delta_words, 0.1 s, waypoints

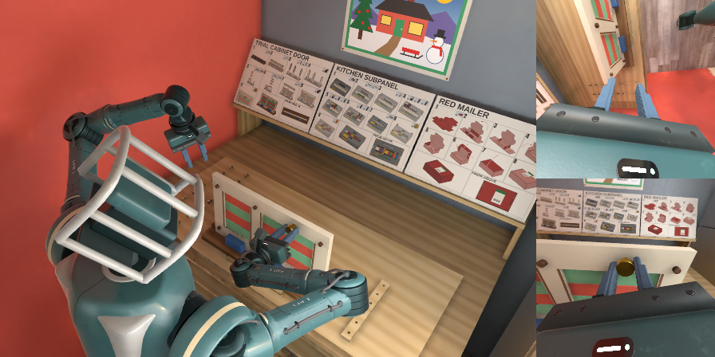R 88 890 921, 62 0 78, 75 -28 -60, 28. L -182 706 1009, 16 97 19, -87 23 -43, 36. Base. Camera 1154, 2 61 80, 100 -3 0

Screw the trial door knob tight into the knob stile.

R right 1 away 1 tipaway 25 tipleft 31 close 27 L right 0 B500500500
